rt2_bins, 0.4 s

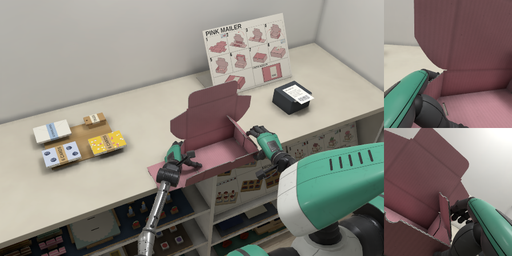R 610 -114 883, 71 0 -71, 70 -4 71, 71, tips 15 3 124, 21 90 125, 4 89 125, -12 90 121, -27 89 109. L 707 87 820, 21 -74 -64, -97 -7 -23, 89, tips 25 6 124, 21 -98 126, 4 -98 125, -12 -99 122, -28 -99 105. Base. Camera -242 546 1890, 67 -33 -66, -42 -91 2

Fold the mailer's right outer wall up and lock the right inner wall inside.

0 129 129 128 126 132 129 73 128 130 128 128 128 128 128 128 128 128 128 128 128 128 128 128 128 128 128 128 128 60 128 128 128 128 128 128 128 128 128 128 128 128 128 128 128 128 128 128
